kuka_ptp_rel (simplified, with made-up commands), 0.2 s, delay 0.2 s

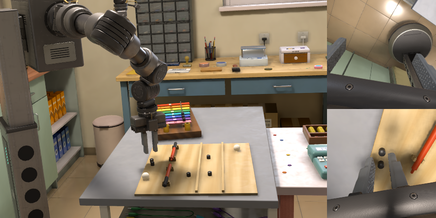R joints 77 91 -119 125 -54 -23 -150, 229 -509 858, 0 -1 -100, 100 -6 0, 23. L joints 130 38 -124 109 -73 26 136, 497 308 1156, 0 0 -100, -34 -94 0, 110. Torso joints 810. Base. Camera -386 -1871 1413, 43 86 -27, 89 -46 -7

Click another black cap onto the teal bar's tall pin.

R: PTP_REL {A1 -1.95, A2 -1.48, A3 -1.23, A4 -1.75, A5 3.57, A6 -0.54, A7 -1.19}
L: PTP_REL {A1 0.04, A2 0.05, A3 0.02, A4 0.11, A5 -0.01, A6 -0.02, A7 0.06}
